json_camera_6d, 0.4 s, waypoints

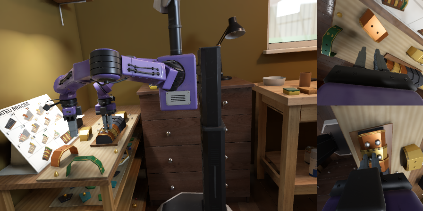R -263 111 1139, 8 97 24, -100 6 7, 13. L -372 120 960, 8 97 24, -27 -21 94, 26. Base. Camera 444, -8 -97 -24
{"right": {"position": [-0.263, 0.111, 1.139], "rotation": [-0.053, 0.241, -0.969, -0.996, 0.064, 0.070], "gripper": 0.013}, "left": {"position": [-0.372, 0.120, 0.960], "rotation": [-0.960, 0.137, -0.244, -0.269, -0.210, 0.940], "gripper": 0.026}, "base": [0.000, 0.000, 0.000]}

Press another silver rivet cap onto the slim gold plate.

{"right": {"position": [-0.263, 0.111, 1.139], "rotation": [-0.052, 0.243, -0.969, -0.996, 0.064, 0.070], "gripper": 0.028}, "left": {"position": [-0.373, 0.121, 0.960], "rotation": [-0.960, 0.138, -0.244, -0.269, -0.210, 0.940], "gripper": 0.026}, "base": [0.000, 0.000, 0.000]}
